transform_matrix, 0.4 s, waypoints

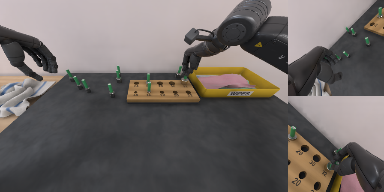R 659 -188 90, 8 -1 -100, 98 16 7, 1, tips 15 39 124, 21 50 125, 4 59 126, -13 49 122, -28 51 109. L 543 310 152, 0 0 -100, -98 20 0, 31, tips 15 -24 124, 21 -70 125, 4 -70 126, -13 -70 122, -28 -73 109. Base. Head 0 22. Camera 274 1 305, 73 0 -68, 0 -100 0
right matrix: -0.159 0.984 0.075 0.659 0.987 0.160 -0.009 -0.188 -0.021 0.073 -0.997 0.090; gripper: 0.001; thumb: 0.015 0.039 0.124; index: 0.021 0.050 0.125; middle: 0.004 0.059 0.126; ring: -0.013 0.049 0.122; little: -0.028 0.051 0.109
left matrix: -0.196 -0.981 -0.002 0.543 -0.981 0.196 -0.001 0.310 0.001 0.002 -1.000 0.152; gripper: 0.031; thumb: 0.015 -0.024 0.124; index: 0.021 -0.070 0.125; middle: 0.004 -0.070 0.126; ring: -0.013 -0.070 0.122; little: -0.028 -0.073 0.109
base: 0.000 0.000 0.000
head: 0.001 0.380

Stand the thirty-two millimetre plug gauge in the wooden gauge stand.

right matrix: -0.159 0.984 0.076 0.659 0.987 0.160 -0.009 -0.188 -0.021 0.073 -0.997 0.087; gripper: 0.000; thumb: 0.013 0.049 0.120; index: 0.021 0.049 0.125; middle: 0.004 0.050 0.122
left matrix: -0.196 -0.981 -0.002 0.543 -0.981 0.196 -0.001 0.310 0.002 0.002 -1.000 0.152; index: 0.021 -0.069 0.125; ring: -0.013 -0.071 0.122
head: 0.000 0.382
